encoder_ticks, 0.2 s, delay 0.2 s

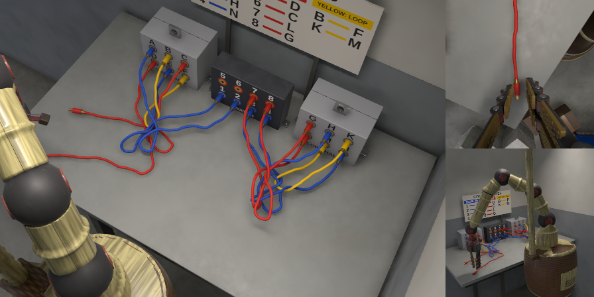R joints -60 24 28 99 0 30 -62, 296 466 65, 0 -1 -100, -85 -53 1, 26. Torso joints 261. Base. Camera -112 -385 1450, 44 23 -87, 50 -86 2
1362,2318,2364,3172,2048,2387,1347,26,261,0,0,2048

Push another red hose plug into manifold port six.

1363,2327,2366,3164,2050,2382,1347,26,261,0,0,2048
